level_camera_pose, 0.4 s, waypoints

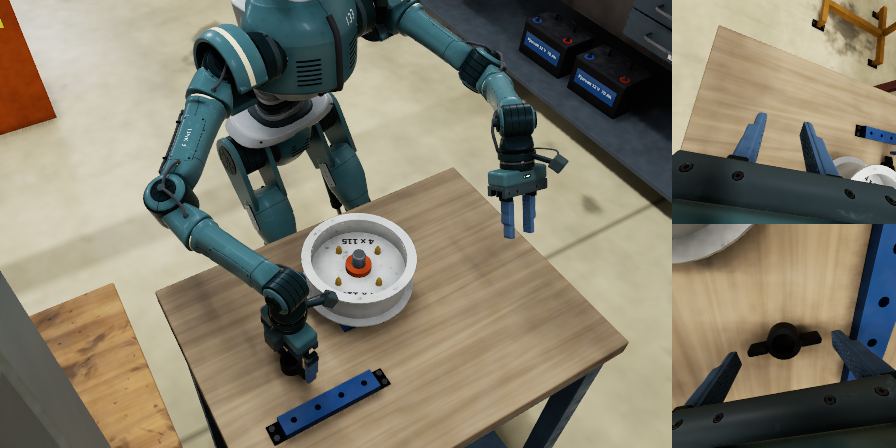R -85 1093 641, -2 100 0, 66 1 -75, 110. L 355 933 823, 10 83 -55, -85 -22 -48, 42. Base. Camera 1137, 0 75 67, 100 0 0
R479773410498600500566501425110 L589733456510583445415478452042 B500500500

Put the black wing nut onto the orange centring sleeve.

R479778410499600500567501426110
